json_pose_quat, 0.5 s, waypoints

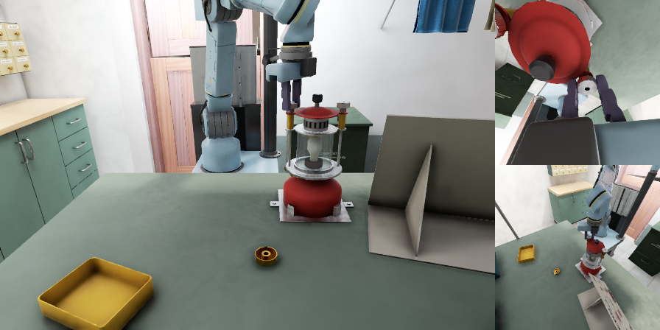R 470 237 257, 1 1 -100, 78 -62 0, 26. Base. Camera 1184 180 405, -92 -7 -39, -6 100 -3
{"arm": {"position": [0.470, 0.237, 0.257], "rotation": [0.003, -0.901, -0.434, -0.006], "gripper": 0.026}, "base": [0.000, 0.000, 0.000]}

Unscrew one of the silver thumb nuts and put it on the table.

{"arm": {"position": [0.466, 0.224, 0.257], "rotation": [-0.003, -0.586, -0.810, -0.006], "gripper": 0.017}}
